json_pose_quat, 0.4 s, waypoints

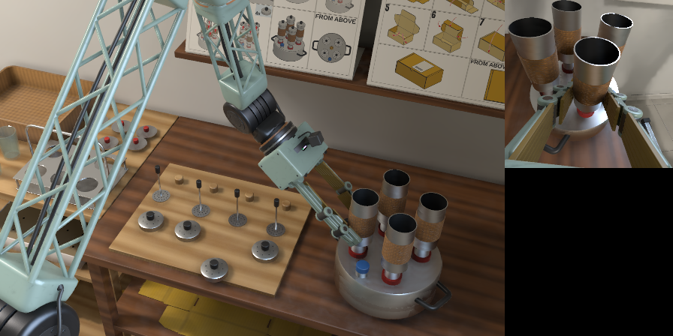R 591 -409 170, -16 -77 -62, -98 21 0, 55. Camera -392 -537 1145, 72 27 -64, 34 -94 0
{"arm": {"position": [0.591, -0.409, 0.170], "rotation": [0.341, 0.566, -0.699, 0.275], "gripper": 0.055}}

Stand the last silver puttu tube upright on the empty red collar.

{"arm": {"rotation": [0.340, 0.566, -0.699, 0.275], "gripper": 0.068}}
